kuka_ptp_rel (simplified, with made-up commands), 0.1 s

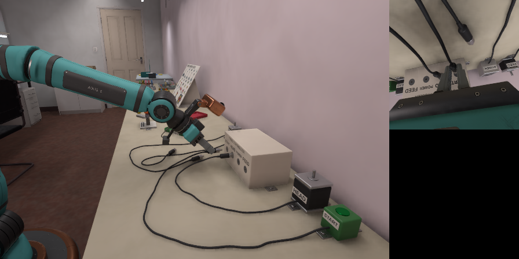R joints 12 4 107 10 26 -14, 816 -147 57, 69 -7 -72, 10 100 0, 14. Camera 544 -815 369, 29 90 -32, 95 -31 -1

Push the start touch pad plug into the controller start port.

PTP_REL {A1 -0.04, A2 0.51, A3 -0.72, A4 -0.20, A5 0.58, A6 0.30}
GRIP(0.0)
